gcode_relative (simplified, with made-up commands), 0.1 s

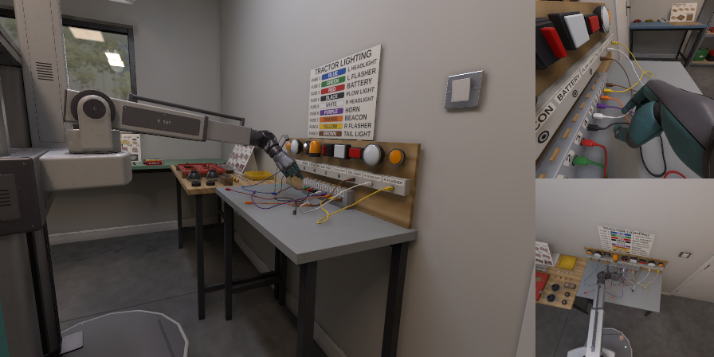R 795 -127 890, 59 -18 -79, -35 -93 -6, 8, tips 14 28 122, 15 68 123, 7 34 81, -8 30 73, -18 31 66. Base. Camera 20 -1008 1074, 56 81 -17, 83 -56 2

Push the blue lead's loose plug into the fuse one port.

G91 G1 X-5.6 Y22.6 Z-1.2 A-0.9 B0.5 C-3.2 S9.6
M100 (ring) 0.2 0.7 2.1
